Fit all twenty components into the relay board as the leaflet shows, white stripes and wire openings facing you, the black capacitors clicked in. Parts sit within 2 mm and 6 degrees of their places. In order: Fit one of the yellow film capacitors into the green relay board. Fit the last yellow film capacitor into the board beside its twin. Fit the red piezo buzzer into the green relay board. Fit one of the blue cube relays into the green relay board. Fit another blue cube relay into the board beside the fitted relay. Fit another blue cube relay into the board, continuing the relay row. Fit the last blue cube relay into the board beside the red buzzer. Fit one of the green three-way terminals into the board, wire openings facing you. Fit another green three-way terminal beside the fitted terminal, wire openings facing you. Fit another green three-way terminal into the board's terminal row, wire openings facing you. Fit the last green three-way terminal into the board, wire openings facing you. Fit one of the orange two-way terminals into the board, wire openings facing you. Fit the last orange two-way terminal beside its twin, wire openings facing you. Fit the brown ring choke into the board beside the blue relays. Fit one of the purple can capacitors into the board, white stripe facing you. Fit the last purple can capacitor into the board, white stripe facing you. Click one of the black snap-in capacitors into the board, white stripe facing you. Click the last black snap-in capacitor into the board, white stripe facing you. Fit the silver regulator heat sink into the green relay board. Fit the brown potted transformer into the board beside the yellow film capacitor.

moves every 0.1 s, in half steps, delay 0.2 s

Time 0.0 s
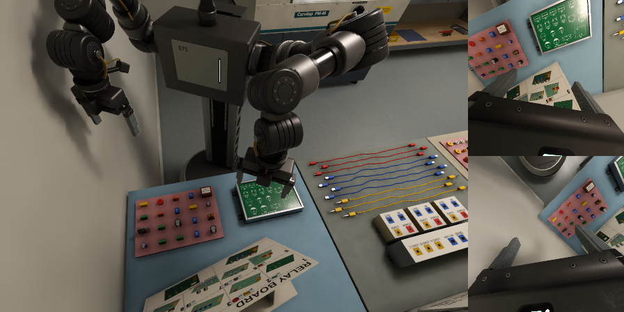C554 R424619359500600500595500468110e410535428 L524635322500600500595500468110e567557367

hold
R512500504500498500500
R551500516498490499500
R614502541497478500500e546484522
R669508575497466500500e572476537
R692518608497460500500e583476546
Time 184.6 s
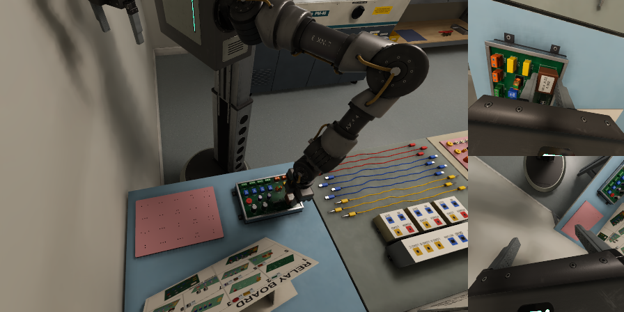C554 R428579405500600500588500452110e420483470 L561691342500600500523500403034e586564353

L500498500500498500500
hold
L499500502
L499506502
L497508500
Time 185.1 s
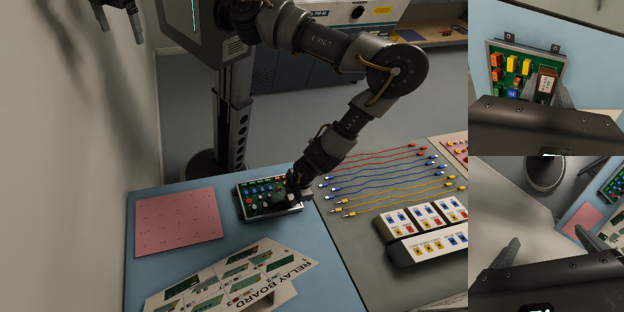C554 R428579405500600500588500452110e420483470 L561691342500600500523500403034e586564353

L498508499
L498506499
L500510500
L500508503
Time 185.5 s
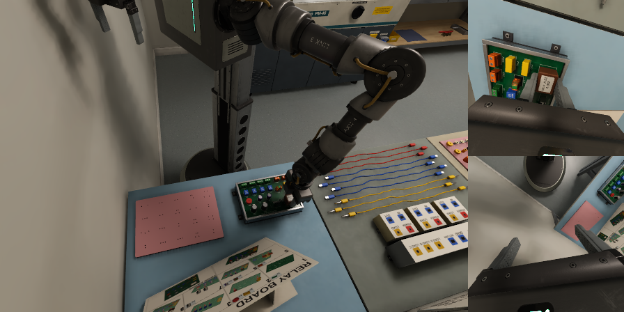C554 R428579405500600500588500452110e420483470 L561693342500600500523500403034e585565352

L499506502500500497500
hold
L498500499500500500500
hold
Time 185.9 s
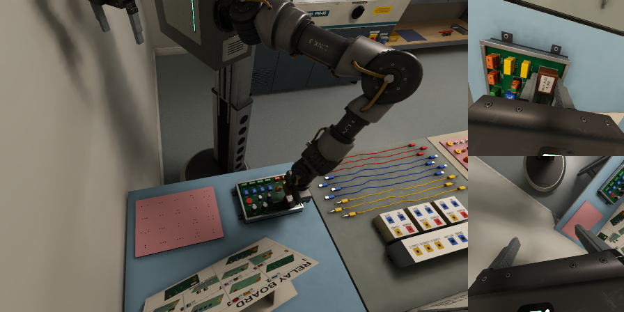C554 R428579405500600500588500452110e420483470 L561694342501600500523500403034e584566350

hold
L500502500500500500510
L500502500500500500504
hold
hold
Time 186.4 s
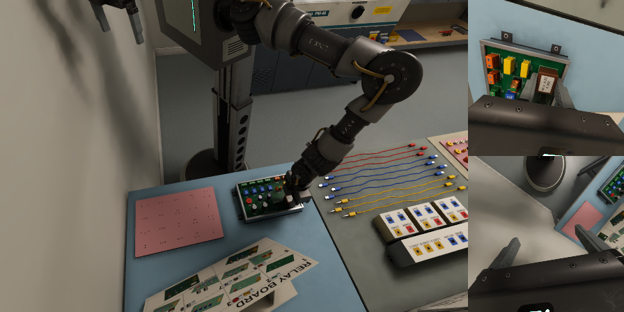C554 R428579405500600500588500452110e420483470 L561694342500600500523500403034e584566350

L500498500
L500490500
L499480502
L500464503
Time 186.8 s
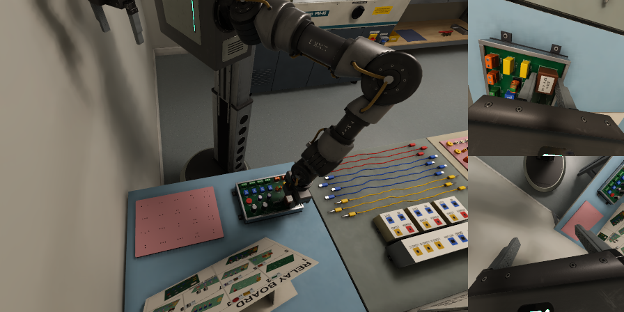C554 R428579405500600500588500452110e420483470 L561694342500600500523500403038e584566350

L499448502
L500432503e535464547
L498418509500500500513
L495410524
